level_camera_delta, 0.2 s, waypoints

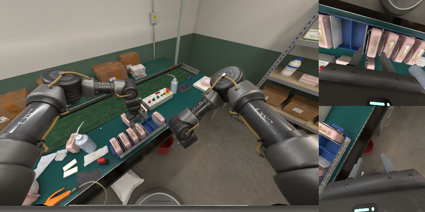R 138 611 340, 9 84 54, 99 0 -16, 50. L -142 595 416, 1 100 1, -77 1 -64, 50. Base. Head 0 46. Camera 747, 0 72 70, 100 0 0

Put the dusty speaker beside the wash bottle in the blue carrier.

R500500500 L492447498500500500500 B500500500
